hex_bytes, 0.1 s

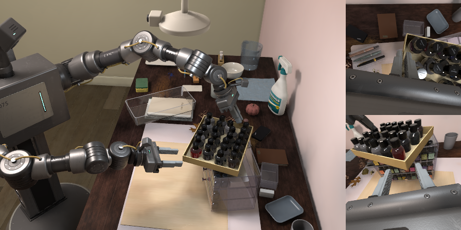R 8 844 841, 94 27 22, 23 0 -97, 52. L 252 812 1019, 49 85 -21, -39 0 -92, 7. Camera 1049, 0 61 79, 100 1 0

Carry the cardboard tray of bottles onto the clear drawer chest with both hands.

84780374C8008008008717EE7DF71B800800800EBF
